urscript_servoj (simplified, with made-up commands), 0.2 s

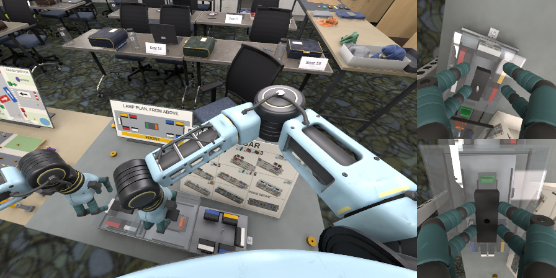R joints 87 -4 -100 108 84 -82 133, 250 104 1039, 0 0 -100, 94 -34 -1, 24, tips 19 -20 130, 19 21 130, -19 21 130, -19 -20 130. L joints 51 87 -72 131 -106 75 45, 331 321 1001, 0 0 -100, 100 -1 0, 42, tips 19 29 131, 19 -29 131, -19 -30 131, -19 30 131. Torso joints 837. Base. Camera 127 -8 1529, 60 -9 -79, -15 -99 0
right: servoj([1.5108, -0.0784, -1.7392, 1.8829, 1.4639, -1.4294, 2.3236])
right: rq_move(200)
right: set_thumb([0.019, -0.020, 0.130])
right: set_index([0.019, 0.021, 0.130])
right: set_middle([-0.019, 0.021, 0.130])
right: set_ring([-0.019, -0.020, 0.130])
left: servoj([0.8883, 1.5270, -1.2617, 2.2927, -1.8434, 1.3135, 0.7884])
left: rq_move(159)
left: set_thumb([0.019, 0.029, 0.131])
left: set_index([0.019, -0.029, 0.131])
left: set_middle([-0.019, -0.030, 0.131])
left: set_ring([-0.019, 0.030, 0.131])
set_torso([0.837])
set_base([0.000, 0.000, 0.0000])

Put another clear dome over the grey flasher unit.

right: servoj([1.4645, -0.0785, -1.8068, 1.8626, 1.4034, -1.3811, 2.3103])
right: rq_move(234)
right: set_thumb([0.019, -0.006, 0.125])
right: set_index([0.019, 0.000, 0.122])
right: set_middle([-0.019, 0.000, 0.122])
right: set_ring([-0.019, 0.000, 0.122])
left: rq_move(157)
left: set_middle([-0.019, -0.029, 0.131])
set_base([0.000, 0.000, 0.0003])
